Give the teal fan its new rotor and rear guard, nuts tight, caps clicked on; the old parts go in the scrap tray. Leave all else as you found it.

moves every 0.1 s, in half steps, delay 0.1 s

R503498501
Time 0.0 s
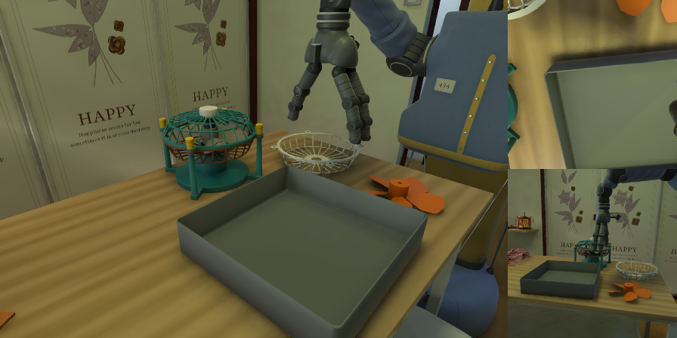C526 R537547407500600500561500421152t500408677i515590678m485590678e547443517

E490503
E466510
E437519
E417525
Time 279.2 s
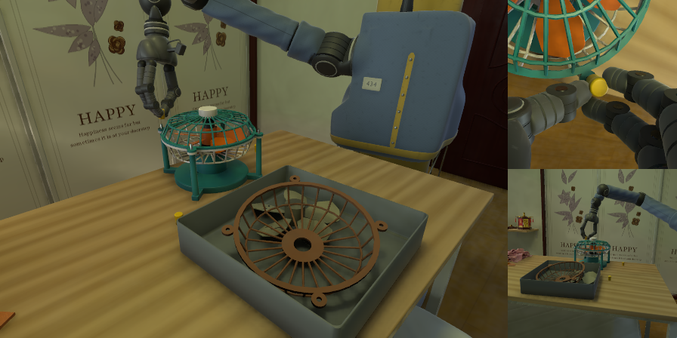C526 R440551448500596470449475417000t500488675i515518679m485501674e448475582

hold
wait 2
R504496499
hold
hold
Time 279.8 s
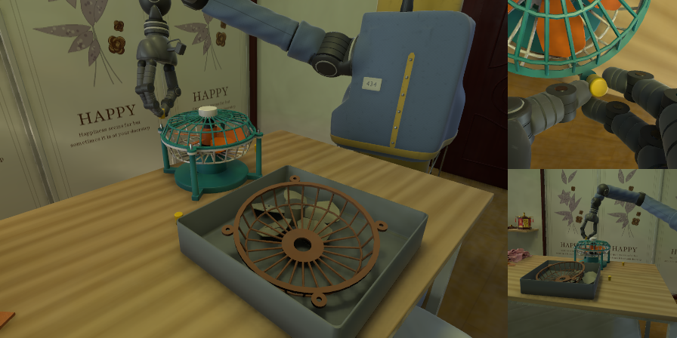C526 R440550448500596471449475417000t500488675i515518679m485501674e448475582

hold
R502502499508500504500
R500506497513500507500
R502510493513500507500
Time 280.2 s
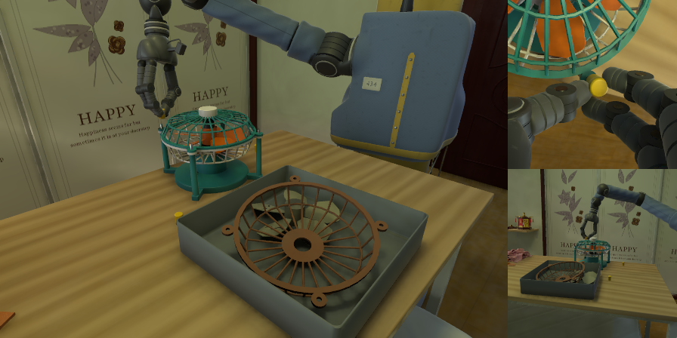C526 R440551448500596472450476417000t500488675i515518679m485501674e448474580

R500512497509500505500
R501516502505500503500
R503516503
R503510500
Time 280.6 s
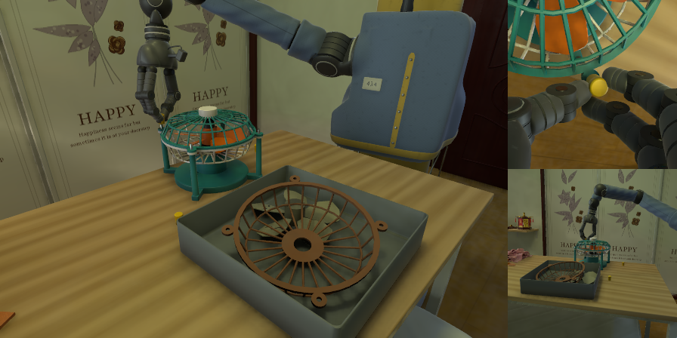C526 R439554448496598479450480415000t500488675i515518679m485501674e449471574

R503502500
Rt500512495i500476489
hold
Rt500509497i500482493m500497499
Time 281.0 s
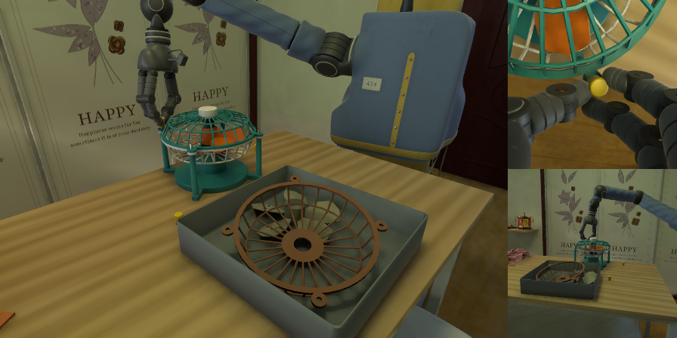C526 R439556448496598480450480415000t500488675i515518679m485501674e448472574

Rt500503499i500494498m500499500
Rt500499500i500501500m500501500
Rt500498500i500502500m500503500
Rt500497500i500503500m500504500
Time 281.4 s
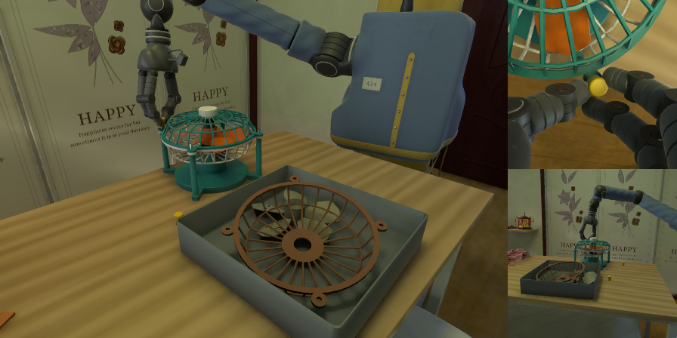C526 R439556448496598480451480415001t500486676i515519679m485501674e448472574

Rt500496499i500504499m500505500
Rt500491500i500507499m500516502
Ri500503499m500516503
Ri500500499m500514503
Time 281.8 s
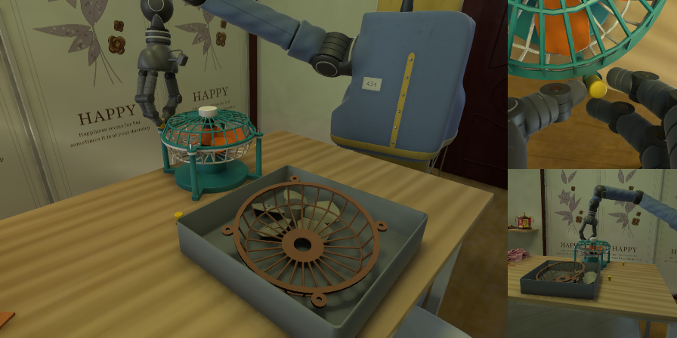C526 R439556448496598480451480415012t500481676i515524678m485507674e448472574

Ri500498500m500508502
R503494500i500498500
R502482499
R502466496503500500500m500502501e508480488
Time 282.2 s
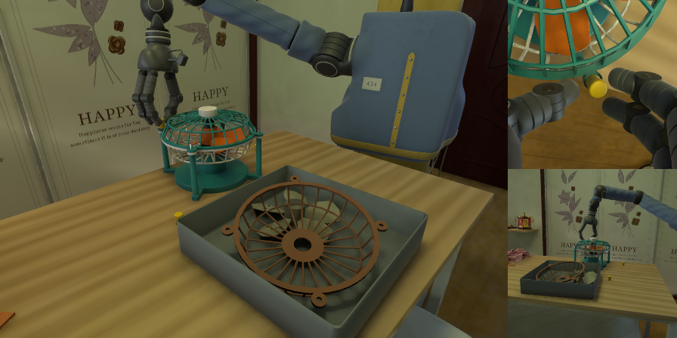C526 R439556448496598480451480415024t500476676i515524678m485521677e448472574

R499460486508500501500e517462461
R497464471514500502500e527444432
R493478462518502501500e537436409
R491488461518502501500e534448406
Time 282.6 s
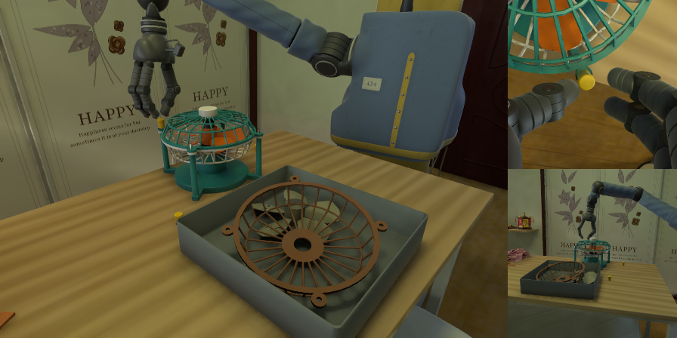C526 R439549445496599484451485414025t500476676i515523678m485523678e452464566

R494498477511500501500
R501508494504500502500
R502514506
R505516506498500501500
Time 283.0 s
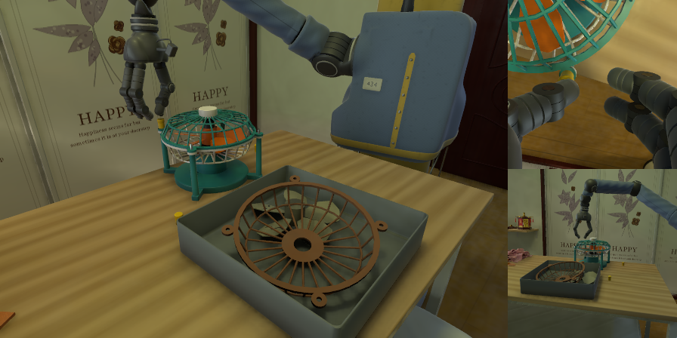C526 R437549440496600493450492414025t500476676i515523678m485523678e456457554

R504518502
R503522500t500498501
R502522499t500497502
Rt500496503
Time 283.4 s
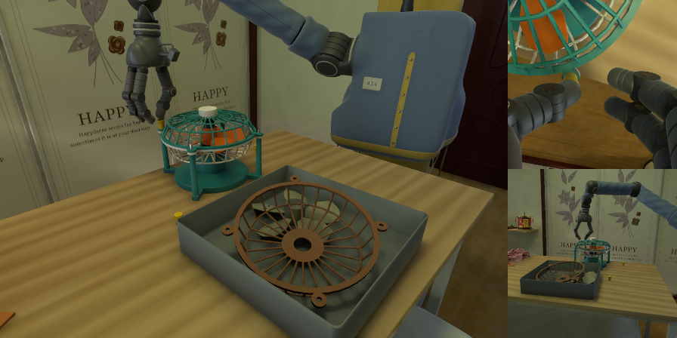C526 R437551441496600493450492414022t500478674i515523678m485523678e455458554

hold
Rt500495504
R502516496t500494504
R502498496496500501500t500493504
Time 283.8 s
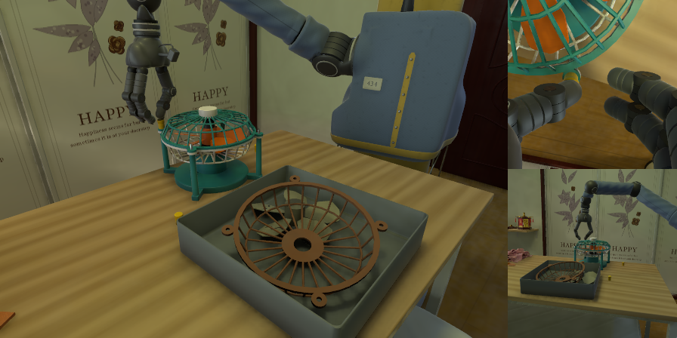C526 R437551441496600494450493414022t500478675i515523678m485523678e456458553

R503480495t500493504
R512468483496496501500e507488497
R521464468497494500500t500499500e514482476
R529476446497490500500t500503498e515486452
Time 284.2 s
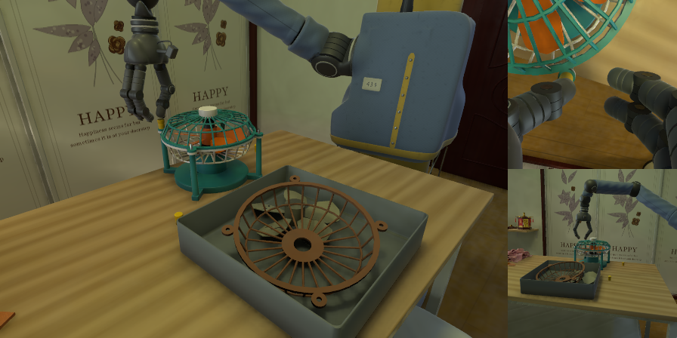C526 R437549439496600493451492413029t500472679i515523678m485523678e457457553

R534492427499486498500
R538500410499482498500t500503499
R542502402500480497500
R544506401499478498500e528500403
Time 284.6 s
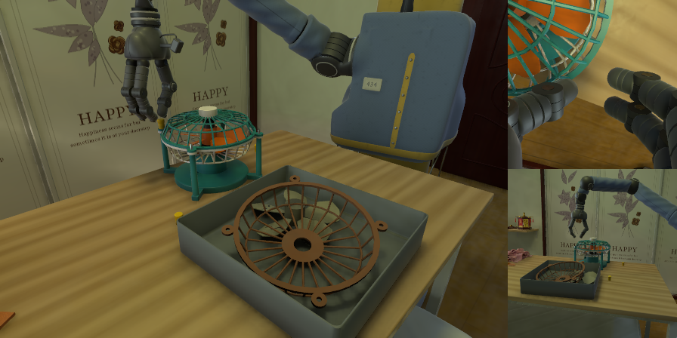C526 R443546424498600492459492409026t500475677i515523678m485523678e461454540

R543512404499480498500
R543520406499480498500
R542534405499480498500
R540542406499482498500e528528403
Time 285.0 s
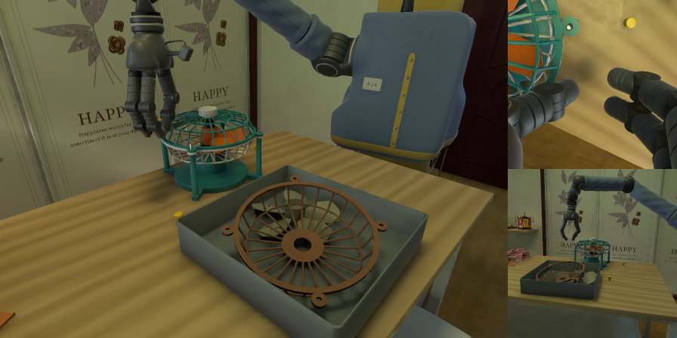C526 R452549404501600493473493404025t500476677i515523678m485523678e467454519

R539550415499484498500e527530412
R530562438499488498500
R518576465497492500500
R507578487497496500500
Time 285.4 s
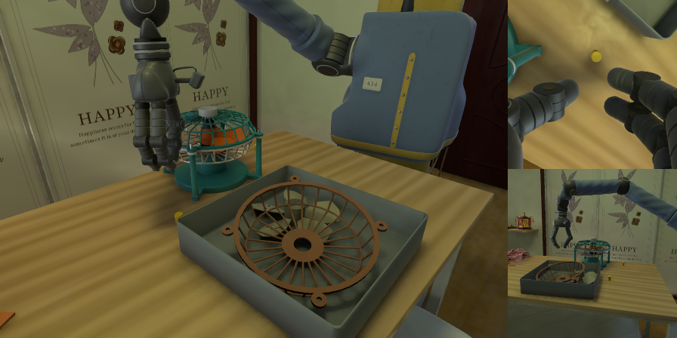C526 R459560386503600494485494401025t500476677i515523678m485523678e472460501

R504572499
R503560500498500501500e485536491
R503548500e489528493
R504526502
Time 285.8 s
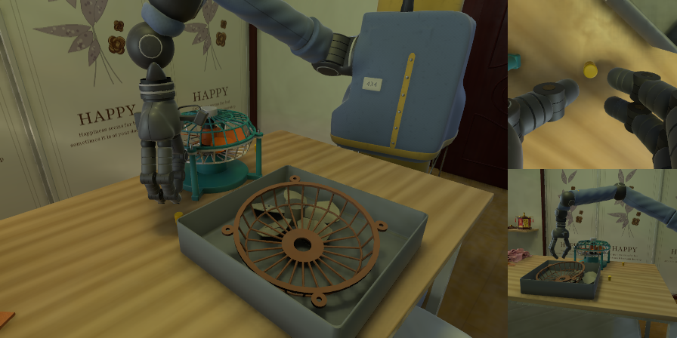C526 R460576384503600493487494401025t500476677i515523678m485523678e469469499

R503508503
hold
hold
hold
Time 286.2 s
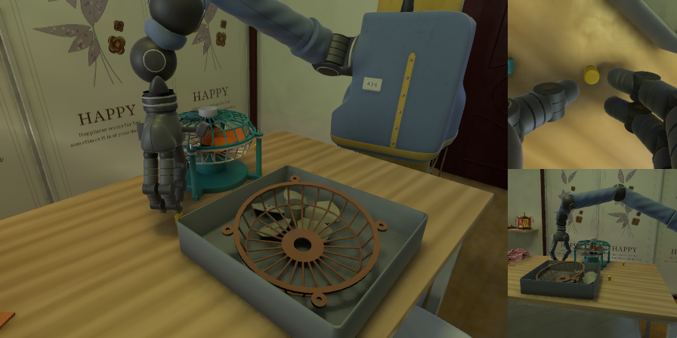C526 R460580384503600493487493401025t500476677i515523678m485523678e468470499

hold
R501516502
R501534502
R501540502
R503532500
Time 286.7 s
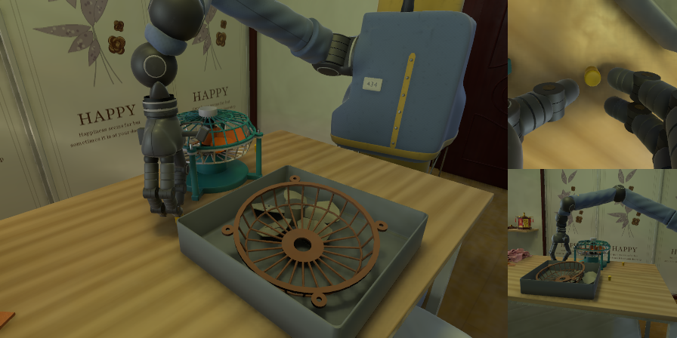C526 R460583385503600493487493401025t500476677i515523678m485523678e467472499

R503516500
hold
hold
Rt500505500i500496500m500495500
Rt500506500i500495500
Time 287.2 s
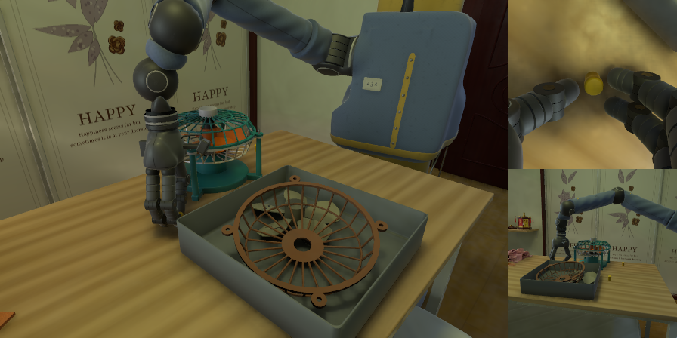C526 R460588384503600493487493401025t500476677i515523678m485523678e466475498

Rt500506500i500495500m500494500
Rt500506500i500495500m500494500
Rt500506500i500495500m500495500
Rt500503500i500499500m500494500
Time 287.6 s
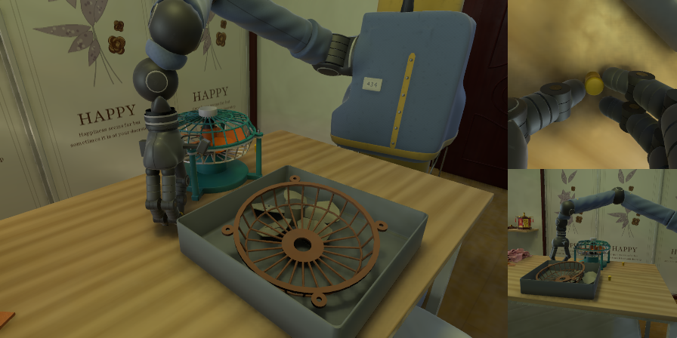C526 R459588384503600493487493401013t500482677i515518678m485517678e466475498

Rt500500499m500494500
Ri500500499m500494500
Rt500502499i500498499m500498499
Rt500510497i500493498m500496498
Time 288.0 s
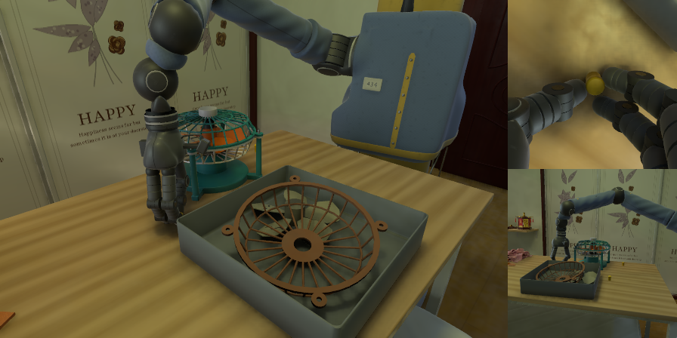C526 R459588384503600493487493401009t500483677i515518678m485510678e466475498

Rt500517494i500488496m500491495
Rt500520491i500483494m500488494
Rt500517492i500482493
Ri500480492
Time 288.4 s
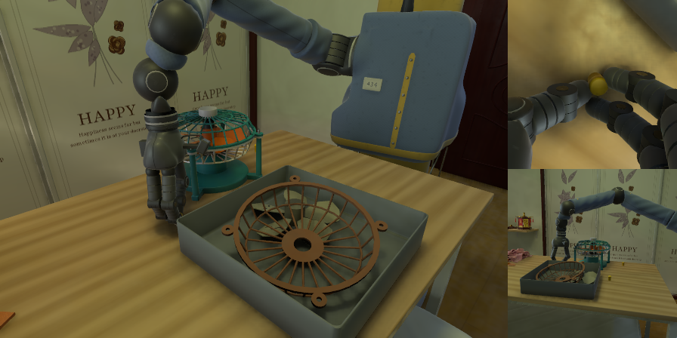C526 R459588384503600493487493401000t500489676i515519679m485503674e466475498

hold
hold
R503472500
R503446500e513474503
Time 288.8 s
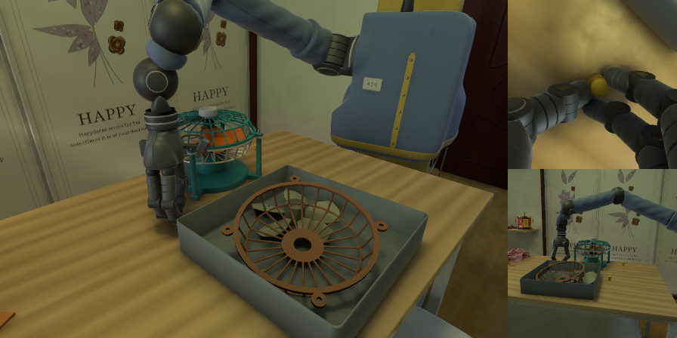C526 R459588385503600493487493401000t500489676i515519679m485501674e466475498

R503426500
R504422502500498500500
R504420505500492500500
R503416510500484500500e519460508
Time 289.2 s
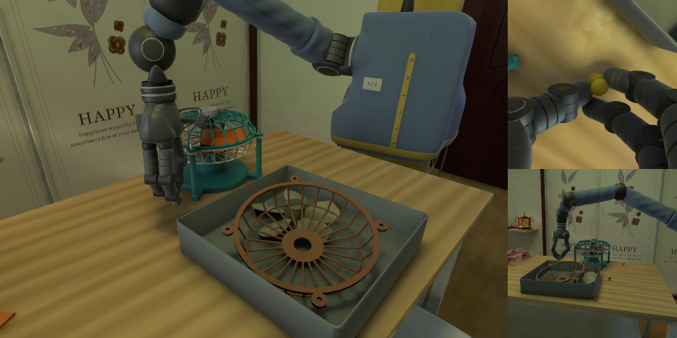C526 R460574385503600492488493401000t500489676i515519679m485501674e468468500

R506414523500464497500e522450518
R509412539499444496500e521444526
R510420554501426494500e519444533
R512432557499418493500e523446528
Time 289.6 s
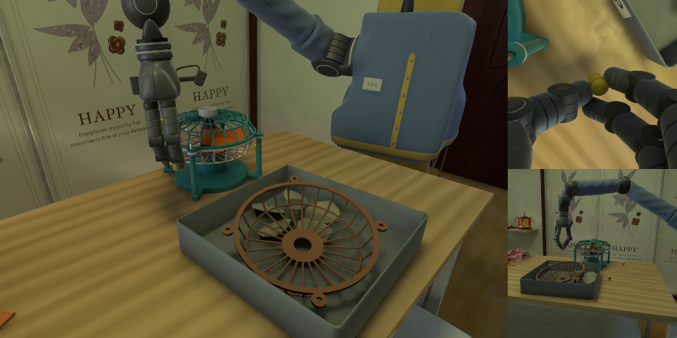C526 R461556391507599493518492402000t500489676i515519679m485501674e472457505

R512450550502424493500
R509466544502434493500t500514493i500479491
R510480541503436495500e517480499
R509492544503434495500e510490497
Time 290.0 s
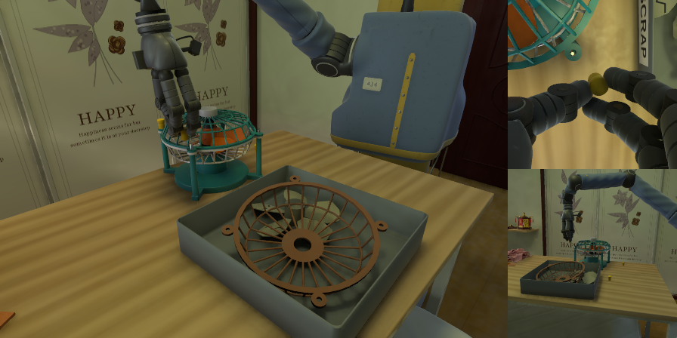C526 R463547401514599499564490424000t500489676i515519679m485501674e477447511

R508508535502448496500
R506522523503466497500
R504520512502484499500
hold
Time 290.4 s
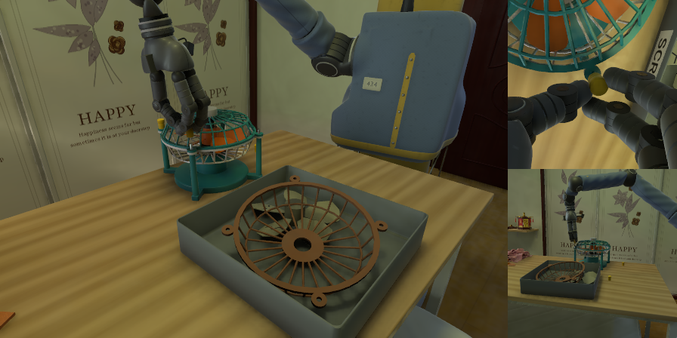C526 R464550408516599505585489449000t500489676i515519678m485501674e478445512

hold
hold
hold
R503504500498500501500
R503512500496500501500
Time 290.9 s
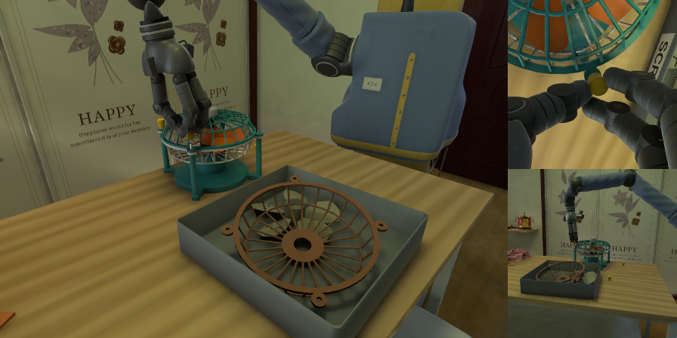C526 R464550408516599505586489450000t500489676i515519678m485501674e477445512

R503514500
R503514500497500500500
R504514499
R503512500
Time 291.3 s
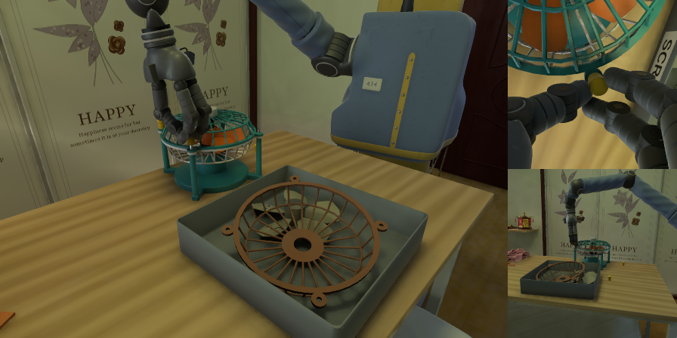C526 R464554407515599503586488450000t500489676i515519678m485501674e475447514

R503506500
hold
hold
hold
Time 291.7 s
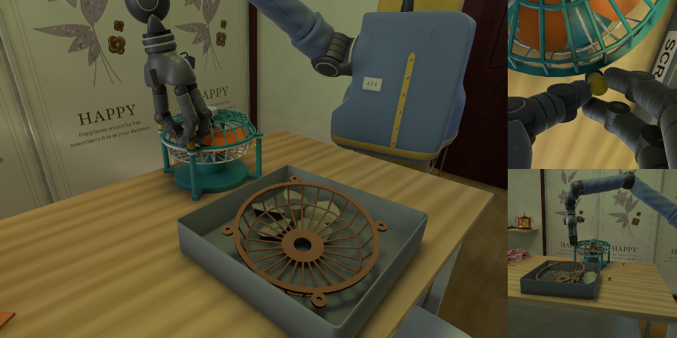C526 R464556407515599503586488450000t500488676i515519678m485501674e474448514

Rt500507497i500489496m500498499
Rt500501500i500499500m500499500
Rt500499500i500501500m500502500
Rt500498500i500503500m500503500
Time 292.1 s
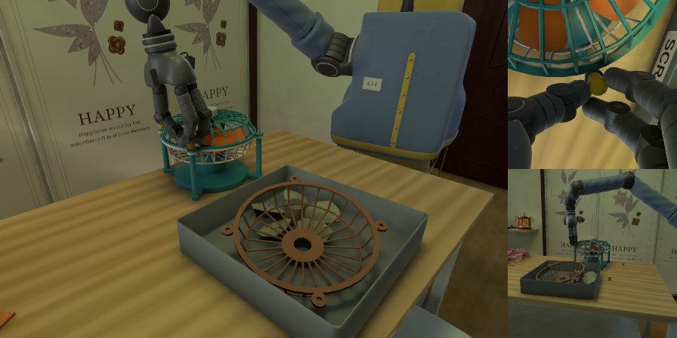C526 R464556407515599503586488450001t500487676i515520679m485501674e474448514

Rt500497499i500503499m500504500
Rt500491500i500507500m500514502
Rt500490500i500506499m500516503
Ri500502500m500515503
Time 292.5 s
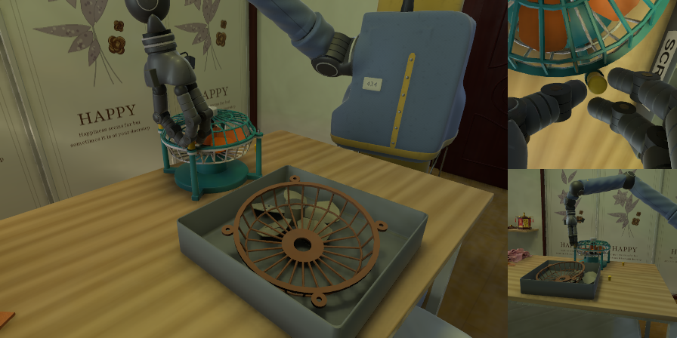C526 R464556407515599503586488450014t500481676i515525679m485510675e474448514

Ri500497499m500509502
Ri500496500m500505501
R503488500m500503501
R506472501
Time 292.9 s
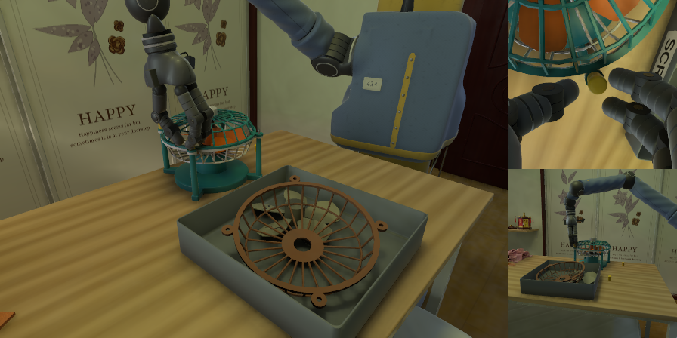C526 R464556407516599503586488450025t500476676i515524678m485521677e474448514

R512462498497500503500
R525460496493500508500
R536470494490502510500
R545482492489502512500
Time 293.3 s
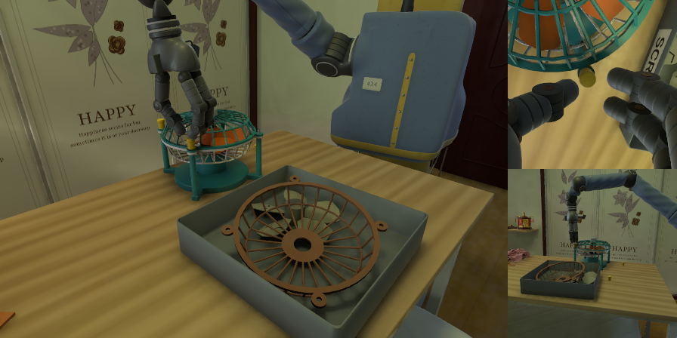C526 R467549407512599500586489450025t500476676i515523678m485522678e475446516

R535494492492500509500e484512515
R519504498e481522502
R503514500e481526495
R498518501
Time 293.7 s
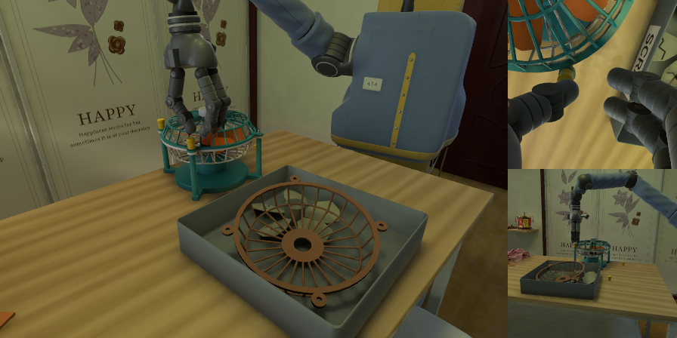C526 R472549405507600495586491450025t500476676i515523678m485522678e473446520

R501518502
R504518502
R504522502t500498502
R503522500500500497500
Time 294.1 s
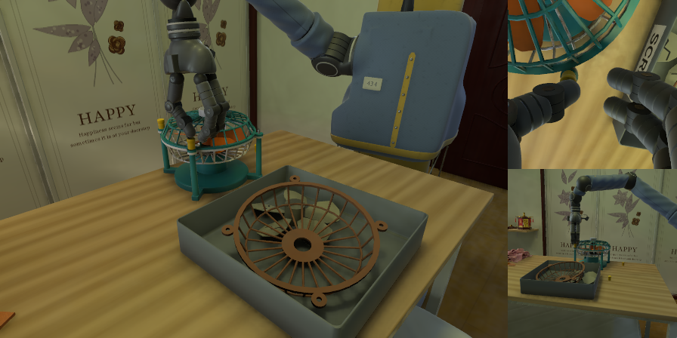C526 R471551406506600495586492450023t500477675i515523678m485522678e471448520

hold
Rt500495503
Rt500494504
R506522501t500493504
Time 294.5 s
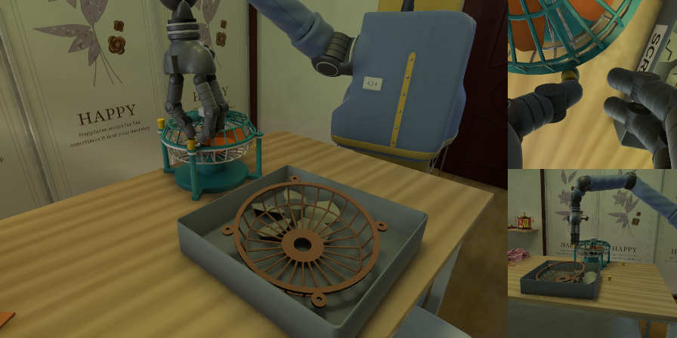C526 R471551406506600495586492450021t500479674i515523678m485522678e471448519

R506526501t500493505
R506528501t500493504
Rt500492504
Rt500491504
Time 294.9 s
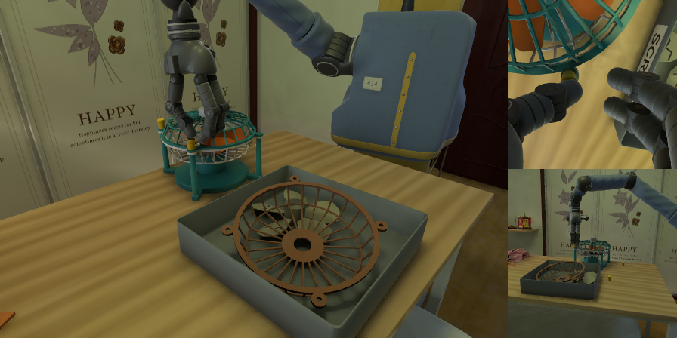C526 R471551405506600496586493450021t500479675i515523678m485522678e471448519

Rt500491505
Rt500490505
R504516502
R504492502t500489505
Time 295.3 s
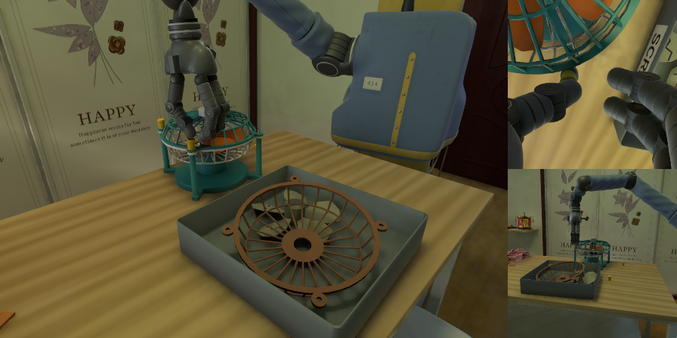C526 R471551405506600496586493450022t500478676i515523678m485522678e472448518

R514476504
R529466507499502496500t500491503
R556468512t500501499e508484509
R582484513500504500500t500506497
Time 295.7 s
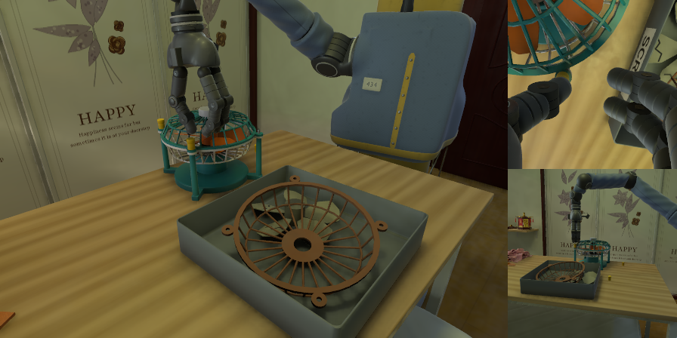C526 R475547406508600496586491449033t500468680i515523678m485522678e472447520

R602504515502506499500t500507496
R612518515502506499500
R618530516502506499500t500503499e499510486
R619540517503506500500t500501500
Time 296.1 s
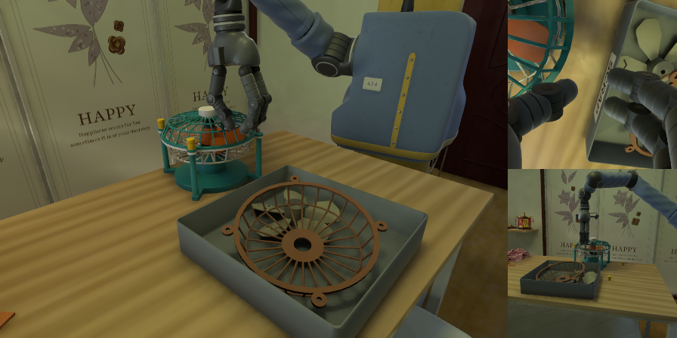C526 R496549409507600496584492446026t500475677i515523678m485522678e473446521

R620544519503506497500
R619546517503506497500
R615548518503506497500e503520462
R615552518503506497500e506520457
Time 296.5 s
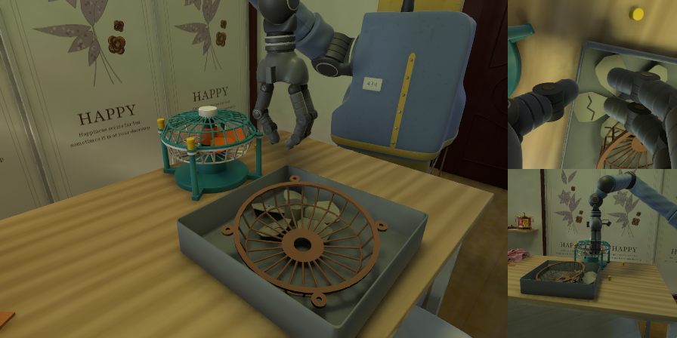C526 R520558412507600498581493442025t500475677i515523678m485522678e473448516

R606558517e505526452
R591566514502504499500e501536450
R564568510e498540456
R532562505500502497500e491540469
